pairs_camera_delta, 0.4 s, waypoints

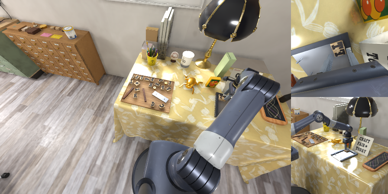R 619 -8 842, 0 55 83, 38 -77 51, 46. Base. Camera 751, 0 -56 -83

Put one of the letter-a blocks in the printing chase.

position x=-61 y=-18 z=-2 rotation rx=+0.0 ry=+2.9 rz=+4.4 grip=+8 | base forward=+0 left=+0 turn_left=+0.0
